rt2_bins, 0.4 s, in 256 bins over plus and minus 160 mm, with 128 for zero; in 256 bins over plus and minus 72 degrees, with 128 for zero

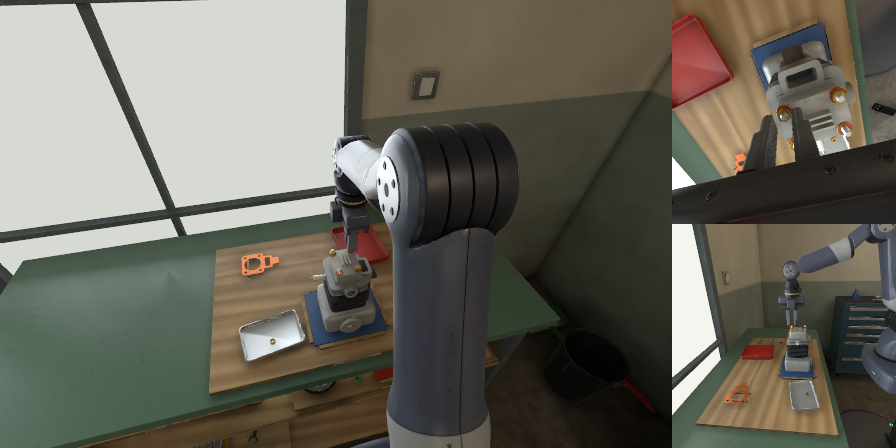R 529 -27 244, -1 0 -100, -100 5 1, 18. Base. Camera 23 133 758, 73 -18 -65, -24 -97 0

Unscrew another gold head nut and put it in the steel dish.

0 128 128 129 127 128 36 213 128 128 128
